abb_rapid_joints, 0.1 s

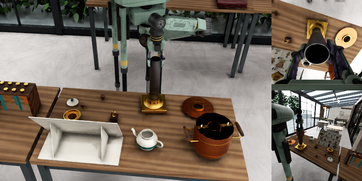R joints -51 111 55 118 -125 -108 -70, 548 -87 325, 1 0 -100, 17 99 1, 56. Torso joints 617. Base. Camera 1785 -615 1243, -73 24 -64, 32 95 0
MoveAbsJ [-50.8,110.6,55.3,118.1,-125.5,-108.0,-69.8], vmax, fine, tool0;
g_MoveTo 55.8;
Set_torso [617.1];
Set_base [0.0,0.0,0.0];

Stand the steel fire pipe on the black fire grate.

MoveAbsJ [-50.9,110.0,55.7,118.8,-125.0,-107.5,-70.0], vmax, fine, tool0;
g_MoveTo 46.3;
